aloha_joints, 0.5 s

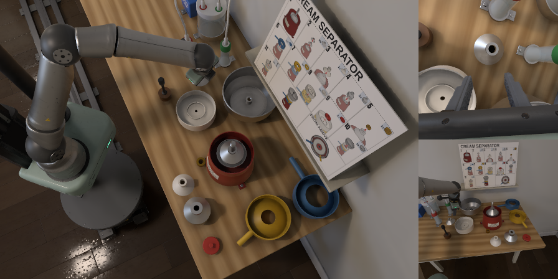R joints -67 30 -37 93 41 64 39, 424 411 901, -11 30 -95, 42 88 23, 48. Torso joints 377. Base. Camera 647 -172 1934, -11 33 -94, 95 31 -1
[-1.172, 0.530, -0.654, 1.620, 0.713, 1.113, 0.682, 0.43, 0.377, 0.000, 0.000, 0.000]

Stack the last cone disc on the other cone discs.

[-1.213, 0.619, -0.672, 1.636, 0.915, 1.119, 1.231, 0.43, 0.376, 0.000, 0.000, 0.000]
